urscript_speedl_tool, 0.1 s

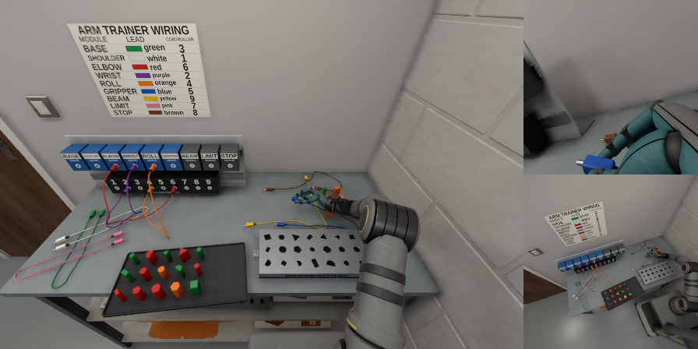R 136 582 560, -95 29 -5, -5 0 100, 3, tips 13 28 104, 13 49 105, 6 38 53. Base. Camera 667, 0 63 77, 100 0 0

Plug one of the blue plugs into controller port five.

speedl(in_tool([0.020, 0.009, -0.140, -0.04, 0.19, -0.01]), a=5)
rq_move(254)
set_thumb([0.000, 0.000, 0.000])
set_index([0.000, 0.000, 0.000])
set_middle([0.000, 0.000, 0.000])
set_base([0.000, 0.000, 0.00])
